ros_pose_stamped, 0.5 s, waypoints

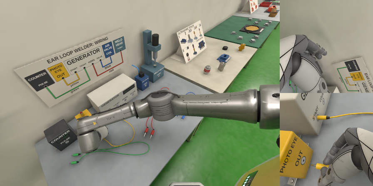R 723 124 40, 67 30 -68, 0 -92 -40, 0, tips 17 37 122, 19 58 124, 7 49 67, -11 46 60. L 535 386 475, 62 -77 -14, -66 -61 44, 104, tips 9 10 133, 25 -112 135, 6 -113 135, -11 -113 131. Base. Camera 248 144 704, 54 -45 -71, -70 -71 -7
right_pose: {position: {x: 0.7227, y: 0.1241, z: 0.0405}, orientation: {x: -0.915, y: 0.072, z: -0.350, w: 0.190}}
right_gripper: {position: 0.0002}
right_thumb: {thumb_x: 0.0174, thumb_y: 0.0369, thumb_z: 0.1225}
right_index: {index_x: 0.0193, index_y: 0.0578, index_z: 0.1240}
right_middle: {middle_x: 0.0070, middle_y: 0.0488, middle_z: 0.0673}
right_ring: {ring_x: -0.0108, ring_y: 0.0464, ring_z: 0.0599}
left_pose: {position: {x: 0.5347, y: 0.3859, z: 0.4748}, orientation: {x: 0.736, y: -0.162, z: 0.513, w: 0.411}}
left_gripper: {position: 0.1037}
left_thumb: {thumb_x: 0.0088, thumb_y: 0.0099, thumb_z: 0.1331}
left_index: {index_x: 0.0249, index_y: -0.1125, index_z: 0.1348}
left_middle: {middle_x: 0.0065, middle_y: -0.1125, middle_z: 0.1353}
left_ring: {ring_x: -0.0114, ring_y: -0.1133, ring_z: 0.1313}
base: {forward: 0.0000, left: 0.0000, turn_left: 0.000}

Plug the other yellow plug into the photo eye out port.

right_pose: {position: {x: 0.7265, y: 0.1236, z: 0.0390}, orientation: {x: -0.915, y: 0.077, z: -0.348, w: 0.190}}
right_gripper: {position: 0.0000}
right_thumb: {thumb_x: 0.0174, thumb_y: 0.0439, thumb_z: 0.1205}
right_index: {index_x: 0.0203, index_y: 0.0508, index_z: 0.1210}
right_middle: {middle_x: 0.0069, middle_y: 0.0480, middle_z: 0.0680}
right_ring: {ring_x: -0.0107, ring_y: 0.0464, ring_z: 0.0599}
left_pose: {position: {x: 0.5346, y: 0.3858, z: 0.4748}, orientation: {x: 0.736, y: -0.163, z: 0.513, w: 0.411}}
